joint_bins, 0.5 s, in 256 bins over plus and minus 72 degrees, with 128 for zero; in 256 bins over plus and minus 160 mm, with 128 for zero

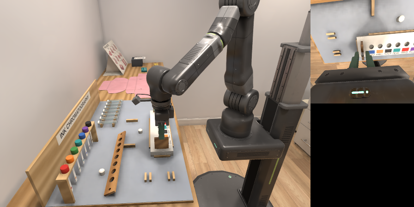R joints -36 26 94 0 60 36, 448 198 108, 0 0 -100, 0 -100 0, 20. Torso joints 426. Base. Camera 479 782 539, -2 -89 -46, -100 3 -3

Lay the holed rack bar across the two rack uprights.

134 132 114 134 140 95 100 128 128 128 128
